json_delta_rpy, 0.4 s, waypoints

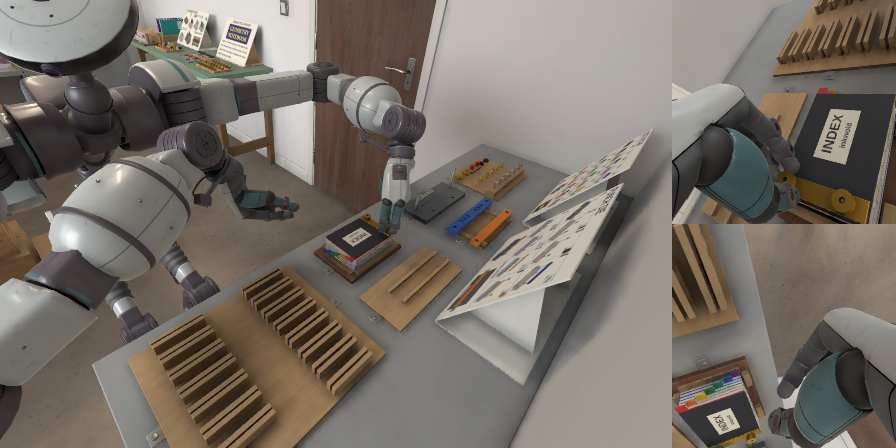R 496 216 143, 59 74 -33, -56 7 -83, 4, tips 21 41 153, 24 76 154, 9 54 93. L 654 414 77, 1 1 -100, -62 78 0, 8, tips 21 -42 153, 34 -71 154, 9 -70 154. Base. Camera 948 -196 584, -47 63 -62, 77 64 6

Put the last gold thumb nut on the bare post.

{"right": {"position": {"x": 0.5, "y": 0.0, "z": 0.2}, "thumb": {"thumb_x": 0.1, "thumb_y": -0.2, "thumb_z": 0.0}, "index": {"index_x": 0.0, "index_y": 0.1, "index_z": 0.0}, "middle": {"middle_x": 0.0, "middle_y": 0.0, "middle_z": 0.1}}, "left": {"position": {"x": 0.1, "y": -1.4, "z": -0.9}, "rotation": {"roll": -0.2, "pitch": 0.5, "yaw": -42.0}, "grip": 0.00, "thumb": {"thumb_x": 1.7, "thumb_y": -11.7, "thumb_z": -3.2}, "index": {"index_x": -1.1, "index_y": 5.2, "index_z": -1.7}, "middle": {"middle_x": -0.7, "middle_y": 4.4, "middle_z": -2.0}}}
